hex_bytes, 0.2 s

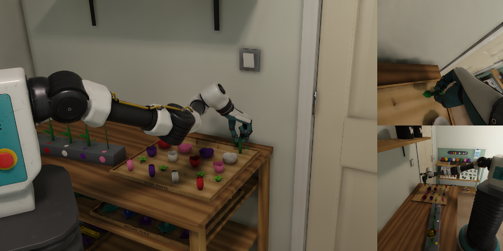R 163 622 1420, 0 100 0, 95 0 31, 5, tips 15 36 125, 24 55 126, 7 57 126, -10 40 66, -21 39 59. Base. Camera 693, -2 37 93, 100 5 0

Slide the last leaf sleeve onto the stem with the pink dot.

8068007CE800800800FFF80680E7FD8008008008007F27F68017FE7E98057FD7E9800800800
